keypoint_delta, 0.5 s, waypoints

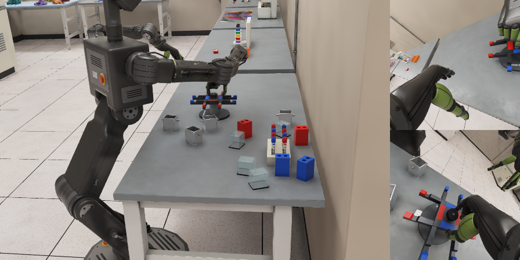R 72 649 2007, -1 100 -1, -95 -1 30, 35, tips 15 14 124, 14 83 126, 6 44 74, -10 40 66, -22 39 59. L -142 559 2186, 0 100 0, -84 0 -54, 96, tips 15 12 123, 21 -106 124, 4 -106 125, -13 -107 122, -28 -104 102. Base. Camera 1606, -2 38 92, 100 5 0

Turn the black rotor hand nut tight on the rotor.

R532500498496500501504500499i501497500m500500500l501500500 L500499498500501501500501501 B500500500
